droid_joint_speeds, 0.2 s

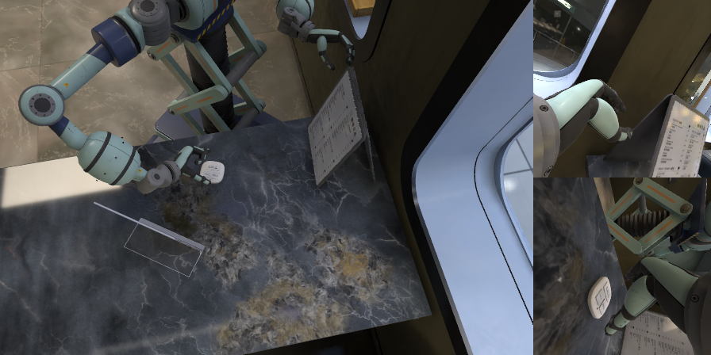R joints 81 101 -122 112 -30 54 1, 293 -369 805, 59 46 -67, -60 80 3, 65, tips 15 -8 124, 15 102 125, 6 43 74, -10 40 66. L joints 17 35 -55 138 -44 -72 129, 480 81 967, 77 -57 -29, -64 -70 -33, 34, tips 15 -22 124, 21 -71 125, 4 -71 125, -12 -72 122. Torso joints 370. Camera 770 -749 1998, -23 34 -91, 83 56 0

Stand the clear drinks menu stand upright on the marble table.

[0.00, 0.12, 0.17, 0.10, -0.10, 0.09, 0.20, 0.32, 0.000, 0.000, 0.000, 0.000, 0.000, 0.000, 0.000, 0.000, 0.000, 0.000, 0.000, 0.000, 0.00, 0.00, 0.00, 0.00, 0.00, 0.00, 0.00, 0.65, 0.000, 0.000, 0.000, 0.000, 0.000, 0.000, 0.000, 0.000, 0.000, 0.000, 0.000, 0.000, 0.000]
